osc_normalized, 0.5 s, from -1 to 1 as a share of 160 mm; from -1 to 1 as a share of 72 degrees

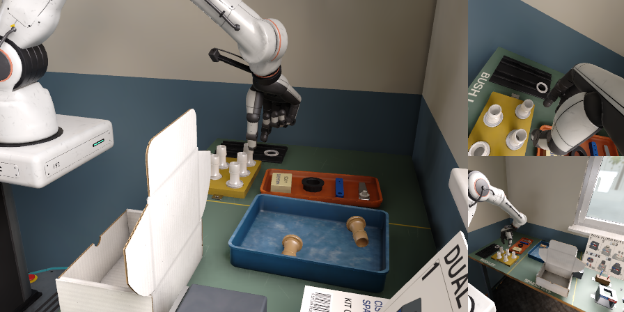R 573 234 103, -14 -2 -99, 13 99 -4, 32, tips 21 29 176, 22 103 178, 9 62 106, -14 57 94, -30 55 85. Base. Camera 866 -813 478, -30 88 -36, 95 33 0

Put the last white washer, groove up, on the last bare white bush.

[0.019, 0.672, -0.261, 0.039, -0.010, 0.112, 0.53, 0.000, 0.000, 0.000, 0.000, 0.000, 0.000, 0.000, 0.000, 0.000, 0.000, 0.000, 0.000, 0.000, 0.000, 0.000, 0.000, 0.000, 0.000]
